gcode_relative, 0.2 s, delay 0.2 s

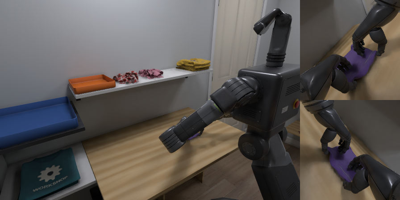R 404 12 810, 9 12 -99, 91 39 13, 44, tips 15 17 124, 21 76 125, 4 76 125, -12 76 122, -28 78 109. L 417 115 811, 8 -12 -99, -88 45 -13, 43, tips 15 -18 124, 21 -76 125, 4 -76 125, -13 -76 122, -27 -78 109. Base. Camera -360 841 1493, 81 -47 -35, -52 -85 -5

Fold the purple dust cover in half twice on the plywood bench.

T1 G91 G1 X-1.2 Y0.1 Z6.4 A-0.8 B1.9 C0.3 S44.4
T2 G91 G1 X-1.3 Y0.4 Z5.8 A0.5 B2.2 C-0.5 S44.1
